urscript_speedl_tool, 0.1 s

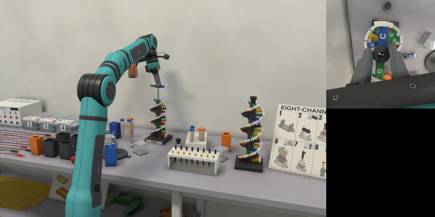R -27 267 1569, 24 97 -3, -13 0 -99, 27. Base. Camera 590, 0 25 97, 100 1 0

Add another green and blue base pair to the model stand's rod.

speedl(in_tool([-0.007, -0.002, 0.025, 0.00, 0.00, 0.00]), a=5)
rq_move(255)
set_base([0.000, 0.000, 0.00])
